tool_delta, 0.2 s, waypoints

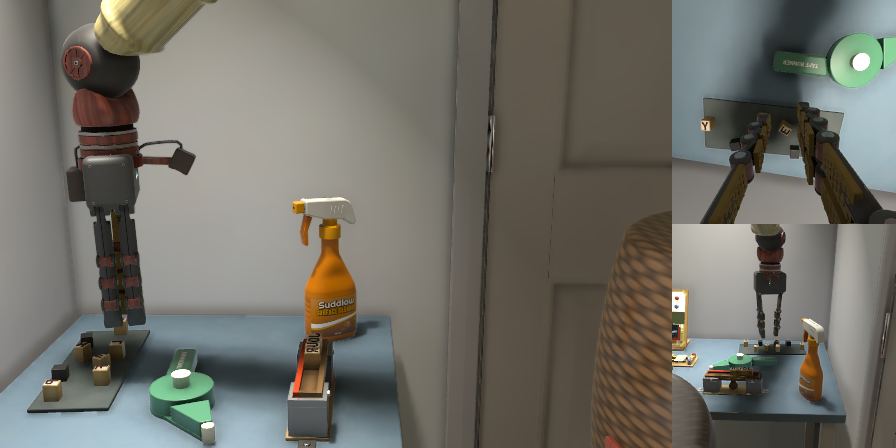R -250 293 809, 2 100 0, 20 -1 -98, 30. Base. Camera 381, 0 24 97, 100 1 0

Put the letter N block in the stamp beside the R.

R465477512500499535500
